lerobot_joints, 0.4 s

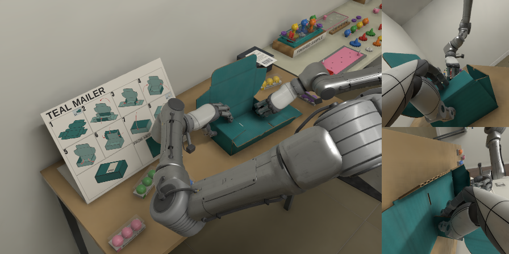R joints 31 48 -63 108 49 -24 -57, 598 -110 30, 66 17 -73, -24 97 1, 0, tips 17 43 133, 26 57 135, 7 55 135, -12 54 131. L joints 29 40 -35 89 120 -56 -81, 577 100 75, 6 -61 -79, 0 79 -62, 50, tips 13 -18 134, 25 -85 135, 6 -83 134, -11 -84 131. Torso joints 806. Base. Camera -121 698 916, 61 -41 -68, -56 -83 0
{"right_j1.pos": 31.0, "right_j2.pos": 48.3, "right_j3.pos": -63.1, "right_j4.pos": 108.0, "right_j5.pos": 49.4, "right_j6.pos": -24.2, "right_j7.pos": -56.7, "right_grip.pos": 0, "right_thumb_x.pos": 17.4, "right_thumb_y.pos": 43.0, "right_thumb_z.pos": 132.9, "right_index_x.pos": 25.8, "right_index_y.pos": 56.8, "right_index_z.pos": 135.1, "right_middle_x.pos": 7.0, "right_middle_y.pos": 55.3, "right_middle_z.pos": 134.7, "right_ring_x.pos": -11.9, "right_ring_y.pos": 53.8, "right_ring_z.pos": 130.9, "left_j1.pos": 28.6, "left_j2.pos": 40.2, "left_j3.pos": -34.6, "left_j4.pos": 89.0, "left_j5.pos": 119.6, "left_j6.pos": -55.8, "left_j7.pos": -80.7, "left_grip.pos": 48, "left_thumb_x.pos": 13.2, "left_thumb_y.pos": -17.8, "left_thumb_z.pos": 134.0, "left_index_x.pos": 25.3, "left_index_y.pos": -85.0, "left_index_z.pos": 135.3, "left_middle_x.pos": 6.5, "left_middle_y.pos": -83.5, "left_middle_z.pos": 134.4, "left_ring_x.pos": -11.0, "left_ring_y.pos": -84.5, "left_ring_z.pos": 131.5, "t1.pos": 805.5, "forward.pos": 0.0, "left.pos": 0.0, "turn_left.pos": 0.0}

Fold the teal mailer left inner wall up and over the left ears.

{"right_j1.pos": 31.6, "right_j2.pos": 48.3, "right_j3.pos": -63.7, "right_j4.pos": 107.3, "right_j5.pos": 50.4, "right_j6.pos": -24.0, "right_j7.pos": -57.1, "right_grip.pos": 0, "right_thumb_x.pos": 13.5, "right_thumb_y.pos": 74.1, "right_thumb_z.pos": 117.8, "right_index_x.pos": 19.3, "right_index_y.pos": 33.4, "right_index_z.pos": 122.4, "right_middle_x.pos": 6.3, "right_middle_y.pos": 47.6, "right_middle_z.pos": 131.1, "right_ring_x.pos": -11.7, "right_ring_y.pos": 51.8, "right_ring_z.pos": 129.9, "left_j1.pos": 35.3, "left_j2.pos": 43.1, "left_j3.pos": -46.1, "left_j4.pos": 94.7, "left_j5.pos": 104.6, "left_j6.pos": -50.5, "left_j7.pos": -64.5, "left_grip.pos": 38, "left_thumb_x.pos": 14.2, "left_thumb_y.pos": -28.8, "left_thumb_z.pos": 133.0, "left_index_x.pos": 24.4, "left_index_y.pos": -78.7, "left_index_z.pos": 135.2, "left_middle_x.pos": 6.5, "left_middle_y.pos": -81.9, "left_middle_z.pos": 135.5, "left_ring_x.pos": -11.0, "left_ring_y.pos": -82.5, "left_ring_z.pos": 131.5, "t1.pos": 804.7, "forward.pos": 0.0, "left.pos": 0.1, "turn_left.pos": 0.0}
